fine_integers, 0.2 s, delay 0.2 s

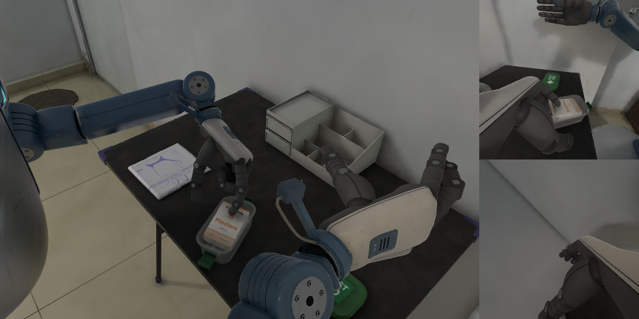R 602 -230 1084, 78 62 -9, 62 -77 12, 136, tips 21 -15 175, 30 148 177, 6 149 178, -18 150 173, -40 147 146. L 501 78 800, -56 -27 -78, -40 92 -4, 50, tips 21 -17 177, 25 -116 178, 9 -62 105, -14 -57 94, -31 -55 84. Camera 153 -425 1454, 49 58 -65, 76 -64 0
60204,-23010,108358,-19210,-8058,-18368,13630,2121,-1548,17527,2994,14844,17698,561,14914,17795,-1781,14968,17270,-3988,14701,14587,50079,7782,79980,4885,-24370,2184,5049,2137,-1722,17667,2468,-11641,17797,915,-6161,10502,-1379,-5734,9360,-3053,-5522,8449

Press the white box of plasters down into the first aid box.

60324,-23048,108323,-19212,-8049,-18368,13630,2120,-1548,17527,2995,14843,17699,561,14914,17795,-1781,14968,17270,-3988,14700,14588,49680,7875,81087,5039,-24303,1564,4937,2132,-1657,17665,1867,-11354,17796,916,-6209,10441,-1394,-5740,9341,-2992,-5536,8383
